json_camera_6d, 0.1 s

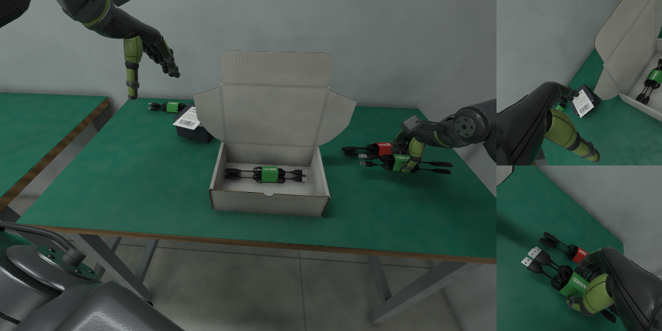R 403 -13 604, 1 70 71, 11 -71 70, 41, tips 15 19 124, 21 75 125, 4 75 126, -12 72 122, -28 71 109. L -194 -175 477, 0 72 70, -48 61 -63, 96, tips 15 12 123, 21 -106 124, 4 -106 125, -13 -107 122, -28 -104 102. Base. Head 29 44. Camera 482, 0 -71 -70
{"right": {"position": [0.403, -0.013, 0.604], "rotation": [-0.994, -0.068, 0.083, 0.107, -0.707, 0.699], "gripper": 0.041, "thumb": [0.015, 0.019, 0.124], "index": [0.021, 0.075, 0.125], "middle": [0.004, 0.075, 0.126], "ring": [-0.012, 0.072, 0.122], "little": [-0.028, 0.071, 0.109]}, "left": {"position": [-0.194, -0.175, 0.477], "rotation": [0.877, 0.335, -0.344, -0.481, 0.613, -0.628], "gripper": 0.096, "thumb": [0.015, 0.012, 0.123], "index": [0.021, -0.106, 0.124], "middle": [0.004, -0.106, 0.125], "ring": [-0.013, -0.107, 0.122], "little": [-0.028, -0.104, 0.102]}, "base": [0.000, 0.000, 0.000], "head": [0.502, 0.774]}

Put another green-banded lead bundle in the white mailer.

{"right": {"position": [0.359, -0.025, 0.571], "rotation": [-0.995, -0.069, 0.073, 0.101, -0.705, 0.702], "gripper": 0.026, "thumb": [0.016, 0.043, 0.118], "index": [0.021, 0.060, 0.122], "middle": [0.004, 0.066, 0.123], "ring": [-0.012, 0.070, 0.121], "little": [-0.027, 0.071, 0.109]}, "left": {"position": [-0.195, -0.175, 0.477], "rotation": [0.877, 0.336, -0.343, -0.480, 0.614, -0.626], "gripper": 0.096, "thumb": [0.015, 0.012, 0.123], "index": [0.021, -0.106, 0.124], "middle": [0.004, -0.106, 0.125], "ring": [-0.013, -0.107, 0.122], "little": [-0.028, -0.104, 0.102]}, "base": [0.000, 0.000, 0.000], "head": [0.502, 0.774]}
